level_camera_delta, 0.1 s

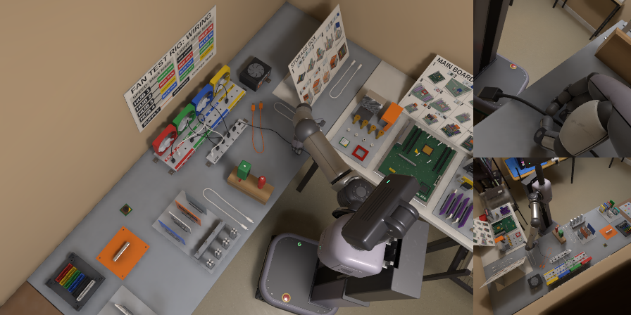R 372 1637 677, 28 95 -14, -44 0 -90, 0, tips 15 30 90, 16 45 92, 5 36 62, -8 34 55. Base. Camera 2443, 4 93 36, 100 -5 0

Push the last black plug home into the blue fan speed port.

R500500500t500504500i501495499m500500500r500500500 B500500500
